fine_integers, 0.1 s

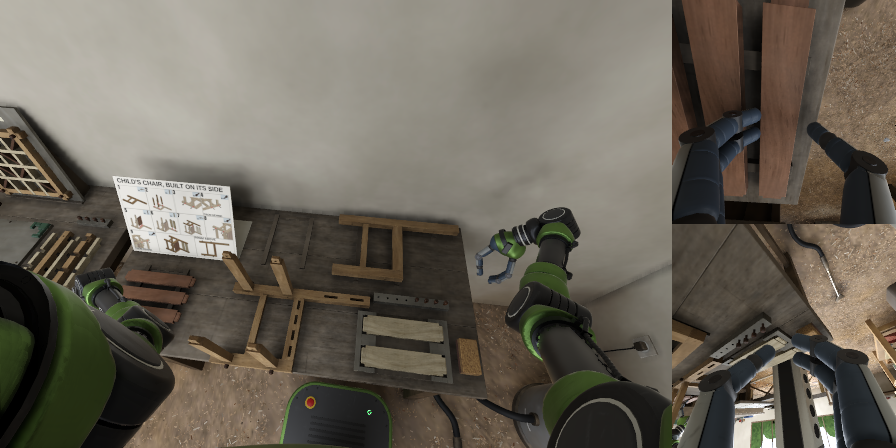R 535 -402 964, -47 23 -86, -53 -85 6, 18, tips 0 -18 146, 12 17 146, -12 17 146. L 241 686 835, 0 -1 -100, -100 -2 0, 51, tips 0 34 146, 12 -33 146, -12 -33 146. Base. Head 8 55. Camera 106 11 1770, 56 8 -82, 14 -99 0
53541,-40170,96419,-28208,8363,8105,1808,0,-1840,14582,1152,1671,14611,-1152,1686,14637,24087,68568,83522,22456,-21910,47,5054,0,3437,14551,1152,-3308,14618,-1152,-3346,14628,0,0,0,1390,9614

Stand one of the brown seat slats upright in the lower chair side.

53515,-40173,96426,-28200,8357,8109,1836,0,-1781,14583,1151,1681,14606,-1152,1640,14631,23681,68548,83145,22466,-21913,37,4333,0,2937,14551,1151,-3308,14718,-1152,-2941,14628,-13,8,-4,1387,9614
